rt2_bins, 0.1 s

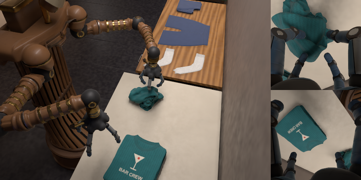R 523 -486 1118, 0 0 -100, 2 100 0, 195, tips 0 -110 179, 109 0 179, 0 109 179, -109 0 179. L 667 126 954, -1 0 -100, -1 100 0, 79, tips 0 50 178, 49 0 178, 0 -49 178, -49 0 178. Base. Camera 888 -1068 2131, -19 67 -72, 96 28 0

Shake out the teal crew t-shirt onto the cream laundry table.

0 128 128 128 128 128 128 0 128 128 128 128 128 128 128 128 128 128 128 128 129 125 124 128 128 128 168 128 124 126 121 128 125 128 135 125 135 128 125 128 128 128
